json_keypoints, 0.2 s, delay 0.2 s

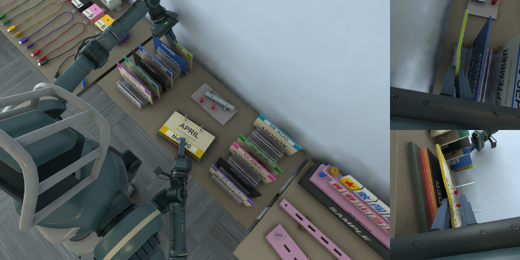R 369 -58 817, 74 66 -10, 11 2 99, 20. L 643 285 867, 10 -49 -86, -99 -4 -10, 5. Base. Camera 176 -271 1807, 25 21 -95, 72 -70 4
{"right": {"points": [279.9, -137.4, 828.6, 366.9, -58.5, 796.9, 371.4, -57.6, 836.4]}, "left": {"points": [630.3, 344.1, 970.3, 630.3, 284.6, 865.3, 654.9, 285.5, 867.7]}, "base": [0.0, 0.0, 0.000]}

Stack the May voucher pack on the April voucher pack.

{"right": {"points": [243.2, -144.0, 829.9, 330.6, -65.8, 797.8, 335.4, -65.0, 837.2]}, "left": {"points": [629.5, 344.6, 1041.6, 632.6, 284.8, 937.1, 652.5, 285.6, 939.2]}, "base": [0.1, -0.1, 0.000]}
